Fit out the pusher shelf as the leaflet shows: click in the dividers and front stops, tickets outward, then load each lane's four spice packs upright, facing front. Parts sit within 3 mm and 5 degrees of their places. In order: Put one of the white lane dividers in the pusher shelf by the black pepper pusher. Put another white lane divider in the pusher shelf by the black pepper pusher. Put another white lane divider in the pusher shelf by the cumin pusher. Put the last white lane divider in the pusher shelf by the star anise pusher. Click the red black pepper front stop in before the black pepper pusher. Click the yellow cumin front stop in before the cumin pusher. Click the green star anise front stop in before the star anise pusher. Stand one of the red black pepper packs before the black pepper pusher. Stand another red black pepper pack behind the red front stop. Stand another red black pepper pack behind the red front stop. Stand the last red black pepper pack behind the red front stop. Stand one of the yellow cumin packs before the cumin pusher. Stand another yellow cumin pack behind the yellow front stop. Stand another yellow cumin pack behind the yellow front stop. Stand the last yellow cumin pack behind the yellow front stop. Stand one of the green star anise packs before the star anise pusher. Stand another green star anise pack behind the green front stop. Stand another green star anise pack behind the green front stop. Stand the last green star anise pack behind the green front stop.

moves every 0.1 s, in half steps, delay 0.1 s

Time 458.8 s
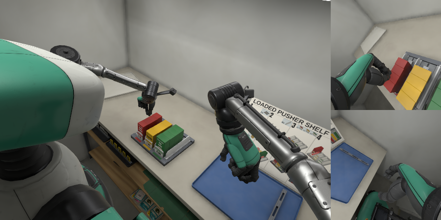C536 R555606336493599515568516428051t515514624i524580626m506580625r490540566l478539560e558558265 L488647447500600500527500404000t514460624i524452625m506451624r490458560l478460555e414571414

Lt500497499
hold
L497496500i501495501r500500501
L496472498t500504501i502490503m501493502r500500502l501500501
L490446497t500517501i503479502m501484501l501501503
L471428492t500526501i502472501m501473502r500499503l501502503
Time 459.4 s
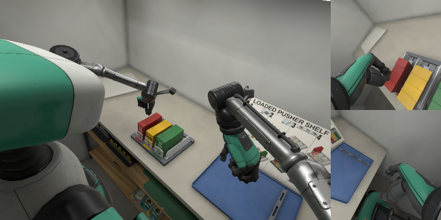C536 R555606336493599515568516428051t515514624i524580626m506580625r490540566l478539560e558558265 L487645447500600500527500404000t515460623i524450626m506450624r490458561l478460555e413571414

L451420484i500477500m500480500r500500502l500501503e435468493
L430432477i498485499m500484500r500500502e418478491
L414450472i498494499e406494488
L411468471500500500500r500501501l500499501e405504483
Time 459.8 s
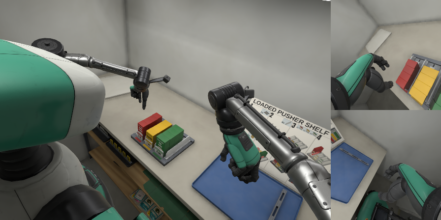C536 R555606336492599515568516428051t515514624i524580626m506580625r490540566l478539560e558558265 L478630444500600500527500404047t514485624i525422627m507425626r490458564l479462558e401565413

L420482473t501500500i499500499r500501501
L436490478
L452496483r500501501
L470500490
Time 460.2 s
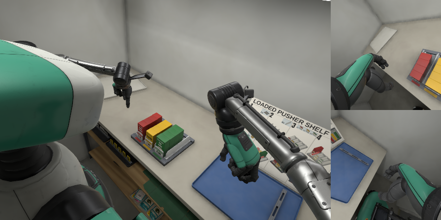C536 R555606336493599515568516428051t515514624i524580626m506580625r490540566l478539560e558558265 L461625438501600501527500404051t515486624i523421626m507420626r490459565l478461559e382568409

L484500495
L492500499
L494500499
hold
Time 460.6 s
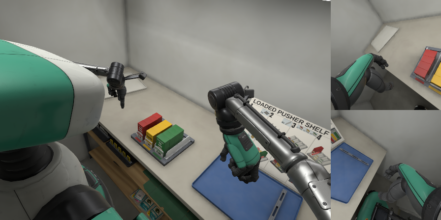C536 R555606336493599515568516428051t515514624i524580626m506580625r490540566l478539560e558558265 L456625437501600500527500404050t515486624i523421625m507420626r490460566l478461559e378570407

hold
hold
hold
hold
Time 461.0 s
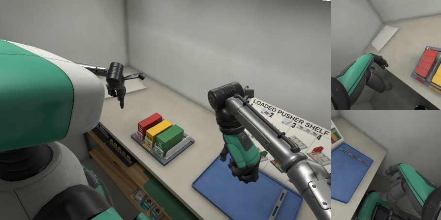C536 R555606336493599515568516428051t515514624i524580626m506580625r490540566l478539560e558558265 L456625437500600500527500404050t515486624i523421625m507420626r490460566l478461559e377570407

hold
hold
hold
hold
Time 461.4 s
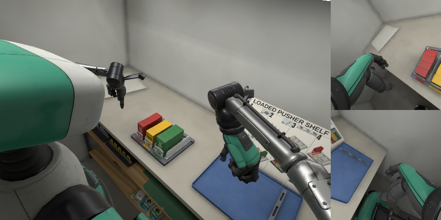C536 R555606336493599515568516428051t515514624i524580626m506580625r490540566l478539560e558558265 L456625437500600500527500404050t515486624i523421625m507420626r490460566l478461559e377570407

done
